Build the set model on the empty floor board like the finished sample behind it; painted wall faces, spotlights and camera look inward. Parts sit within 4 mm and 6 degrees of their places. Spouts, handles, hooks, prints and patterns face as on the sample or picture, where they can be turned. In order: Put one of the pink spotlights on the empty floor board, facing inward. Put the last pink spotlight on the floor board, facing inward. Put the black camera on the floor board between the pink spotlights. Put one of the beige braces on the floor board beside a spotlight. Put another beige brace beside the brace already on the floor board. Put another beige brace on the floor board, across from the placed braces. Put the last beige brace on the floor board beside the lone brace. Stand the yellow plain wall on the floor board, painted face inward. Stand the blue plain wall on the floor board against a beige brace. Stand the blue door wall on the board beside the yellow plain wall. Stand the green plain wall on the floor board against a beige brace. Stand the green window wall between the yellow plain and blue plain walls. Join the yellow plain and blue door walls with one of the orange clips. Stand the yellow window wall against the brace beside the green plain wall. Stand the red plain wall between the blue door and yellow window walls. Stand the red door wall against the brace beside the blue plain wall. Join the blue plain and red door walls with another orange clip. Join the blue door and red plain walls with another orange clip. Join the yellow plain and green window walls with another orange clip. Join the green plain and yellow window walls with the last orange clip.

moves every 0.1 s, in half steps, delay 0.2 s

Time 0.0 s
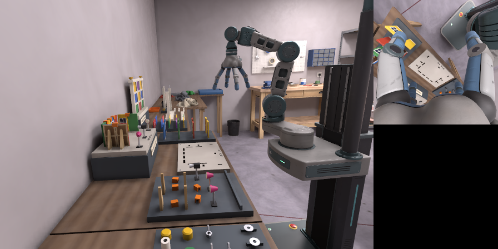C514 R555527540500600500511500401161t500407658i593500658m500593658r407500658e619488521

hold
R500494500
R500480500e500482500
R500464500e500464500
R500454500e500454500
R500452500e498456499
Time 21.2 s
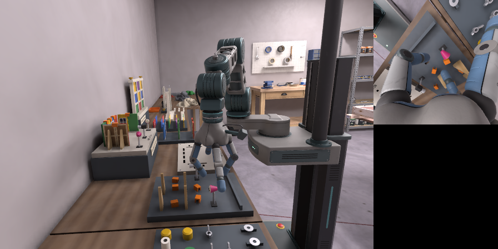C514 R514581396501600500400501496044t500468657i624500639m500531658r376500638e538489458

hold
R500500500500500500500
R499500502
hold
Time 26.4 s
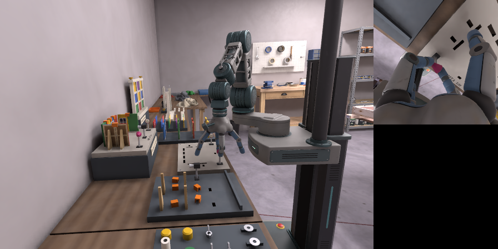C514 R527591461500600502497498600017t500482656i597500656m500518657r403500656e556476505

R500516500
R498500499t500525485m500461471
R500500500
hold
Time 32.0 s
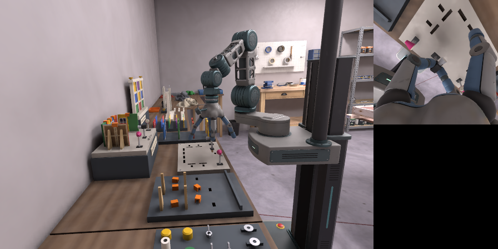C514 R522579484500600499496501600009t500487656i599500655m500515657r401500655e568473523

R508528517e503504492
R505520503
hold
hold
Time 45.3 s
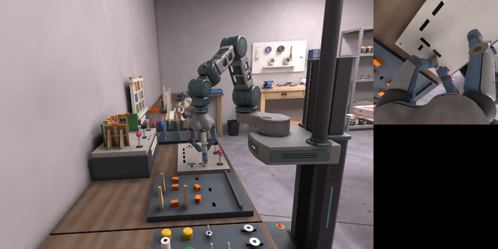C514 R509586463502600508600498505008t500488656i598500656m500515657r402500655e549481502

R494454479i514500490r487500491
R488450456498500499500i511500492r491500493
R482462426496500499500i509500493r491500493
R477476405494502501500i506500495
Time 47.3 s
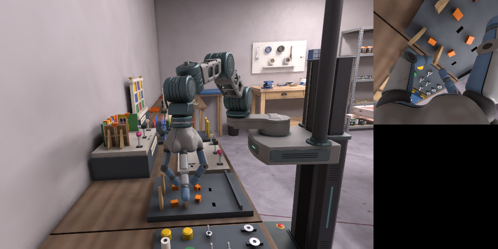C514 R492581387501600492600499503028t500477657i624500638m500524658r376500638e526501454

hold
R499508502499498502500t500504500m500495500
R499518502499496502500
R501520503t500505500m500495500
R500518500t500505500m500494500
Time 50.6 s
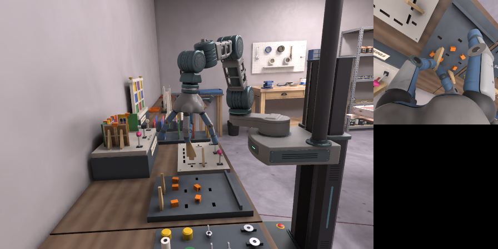C514 R494562430491600501479499402001t500490656i598500656m500510657r402500656e542483486

R503510557501566498500
R503510557501564498500
R504514555500564500500
R504516555500564500500
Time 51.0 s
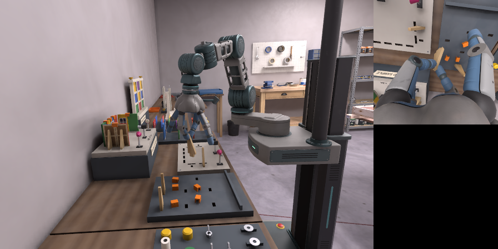C514 R495564442493600505436499424001t500490656i598500656m500510657r402500656e545481492

R503522553500564500500
R503528550500564500500
R502544547499558497500
R503556543498548499500
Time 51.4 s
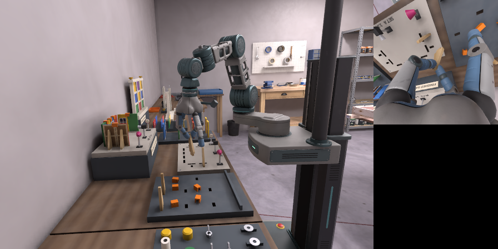C514 R496568456496600508406499467001t500490656i598500656m500510657r402500656e546481499

R501556527500530500500
R501544510e493516496
R500524500
hold
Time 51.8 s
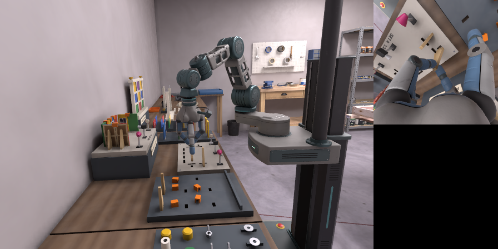C514 R496579463500600509400500496001t500490656i598500656m500510657r402500656e545483500

hold
hold
R500502500499500502500
R500504500499502504500
R503506499501502506500t500524484m500462468r501500500
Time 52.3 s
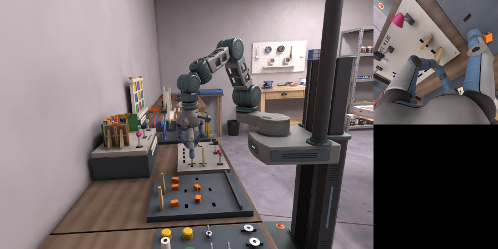C514 R496581463500600509400500496001t500490656i598500656m500510657r402500656e545484500

R501508498
R500510500
R499512502
R500512500
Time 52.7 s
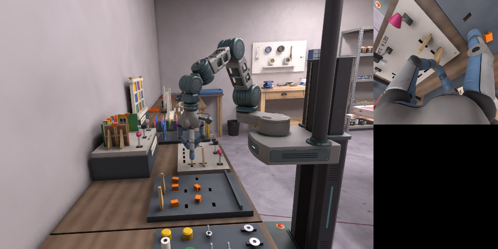C514 R497582463497600509400497497001t500490656i598500656m500509657r402500656e546484500

R500510500
R500512500
R500514500
R500514500
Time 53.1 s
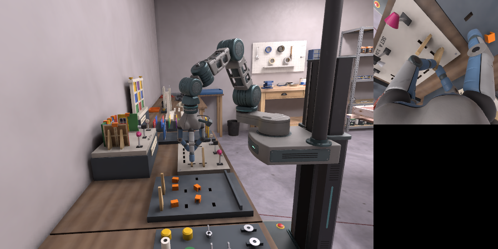C514 R496585463497600509400497497001t500490656i598500656m500509657r403500656e545485499

R500516500
R500516500
R500518500
R498500499500500500500
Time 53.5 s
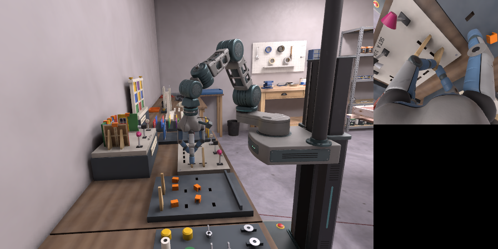C514 R496587463497600509400497497001t500490656i598500656m500509657r403500656e544485499

R500500500t500525483m500463469
hold
hold
hold
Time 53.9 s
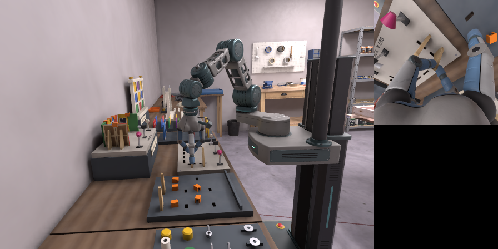C514 R496586463497600509400497497001t500490656i598500656m500509657r403500656e545485499

hold
R500500500t500523485m500465473
Rt500511494m500483490
R500498500t500499500m500501500
Rt500497500m500503500
Rt500496500m500504500
R500496500t500489500i510500495m500512499r490500495
R500484500t500488501i515500491m500512500r485500492
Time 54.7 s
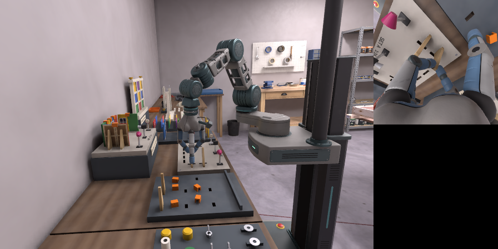C514 R496586463497600509400497497007t500487656i598500656m500512657r403500656e545485499

R499472497t500492501i518500488m500509500r485500491
R496466485i515500489r486500490
R491468467i512500490r488500491
R482476440i509500493r489500491
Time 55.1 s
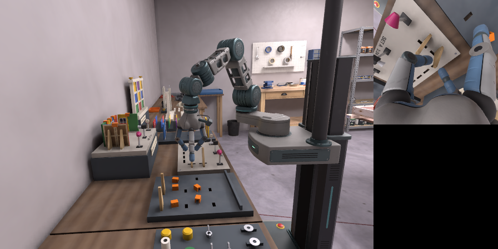C514 R496583463496600509400497497028t500476657i610500649m500523657r391500650e546484500

R474484420
R470490408499500497500
R469494402i501500499r498500498
R470496401
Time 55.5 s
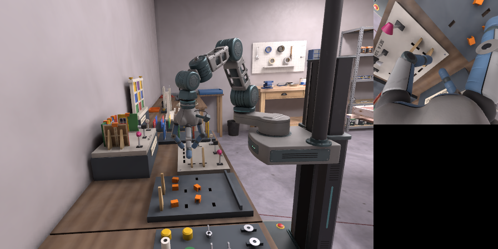C514 R493578451497600509400497497029t500476657i623500639m500524657r378500640e542485493

R470498401
R469500402500500500500
R468502404e466544422
R469502402
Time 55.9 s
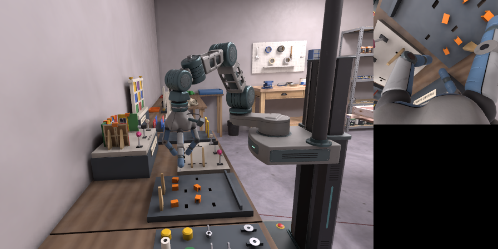C514 R487576430498600509400498497029t500476657i624500638m500524657r376500638e532491477

R471502404498500499500
R470504401
R469506402
R472508409
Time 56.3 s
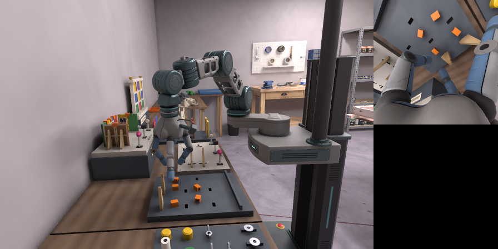C514 R480577410499600509400500497029t500476657i624500638m500524657r376500638e525500459

R475512418
R482518445
R491520470
R495512489
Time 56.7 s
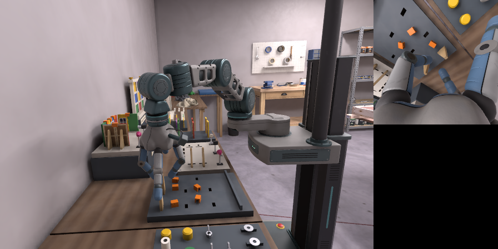C514 R474578390500600508400500497029t500476657i624500638m500524657r376500638e520508439

hold
R500500500500500500500
hold
hold
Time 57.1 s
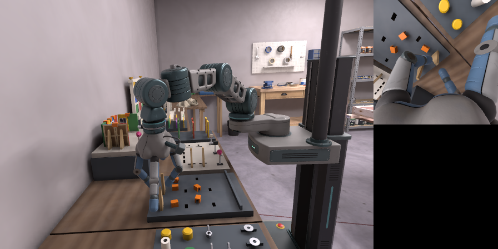C514 R473581386500600508400500497029t500476657i624500638m500524657r376500638e520511434

R497508501t500504500m500495500
R496518502500502500500
R498522503t500504500
R499518502t500504500m500495500
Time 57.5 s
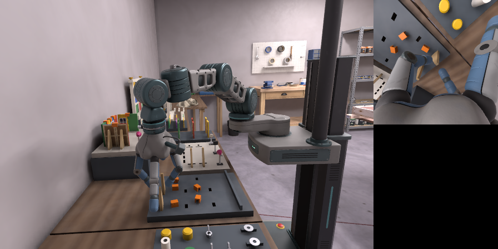C514 R473582386500600509400500497028t500477657i624500638m500523657r376500638e520511434

R501510498t500504500m500495500
Rt500504500
R500502500t500505500m500495500
Rt500504500m500495500
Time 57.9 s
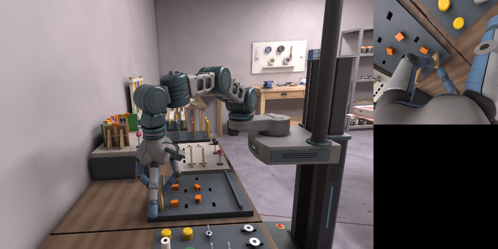C514 R473586386500600509400500498016t500482657i624500638m500517657r376500638e519514435

Rt500505500m500495500
R500498500t500505500m500495500
R499488502t500504498m500493497r500500501
R501472503t500513491i497500503m500478485r503500503
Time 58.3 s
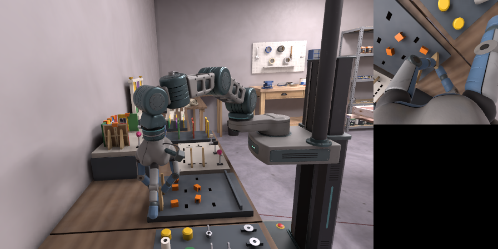C514 R473586386500600509400500498007t500487657i624500638m500512658r376500638e519514435

R501448503t500522484i494500505m500465472r506500505
R502426508t500525482i493500506m500462468r507500506
R507412526i493500506r507500505
R509410547i493500505r507500505
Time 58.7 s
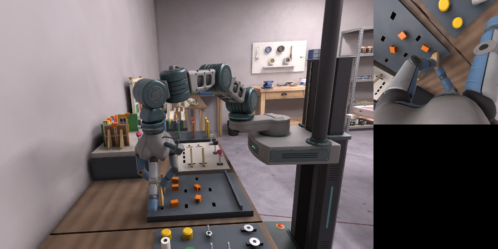C514 R472578387500600508400500498002t500489656i620500641m500510657r380500641e521507434

R513422571i493500505m500464470r507500505
R516440588i493500505r507500505
R516456602i493500505r507500505
R518468606i493500505r507500504
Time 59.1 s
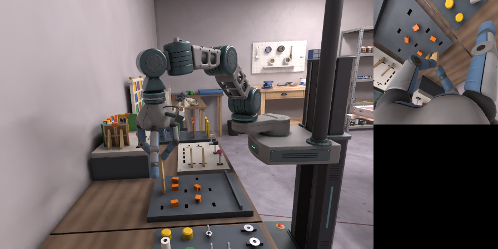C514 R474560397500600508400500498001t500489656i612500648m500509657r387500647e526493443

R519480609r507500504
R519488609501498498500i498500501r508500504
R518494610i502500499r507500504
R519498609e526478599
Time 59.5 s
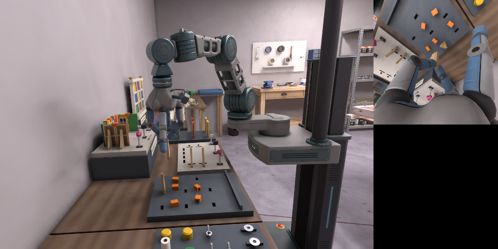C514 R477555417499600508400499498001t500489656i606500652m500509657r395500651e529485461

R517504608i500500499r504500502
R518506610i501500499
R517508608
R518510606i496500502m500463469
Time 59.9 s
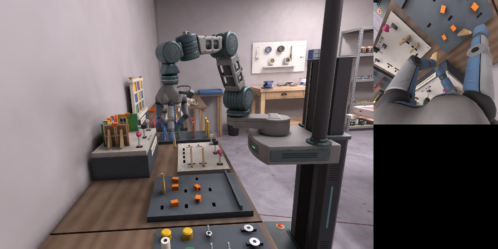C514 R481554440499600508400499497001t500490656i607500651m500509657r401500655e535480482

R517512608
R517514608
R518516606i495500502
R518518606
